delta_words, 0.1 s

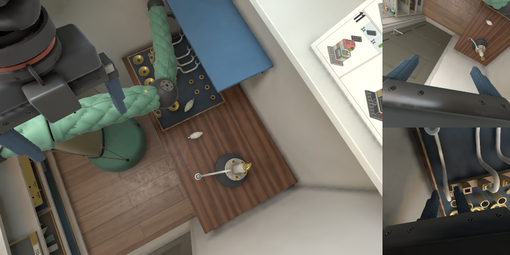R -144 1069 817, 4 100 1, 45 0 -89, 32. L -146 282 70, -3 96 -29, 77 20 61, 110. Base. Camera 1215, 2 97 24, 100 -2 0

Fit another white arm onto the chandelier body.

R down 5 L right 0 tipaway 0 B500500500
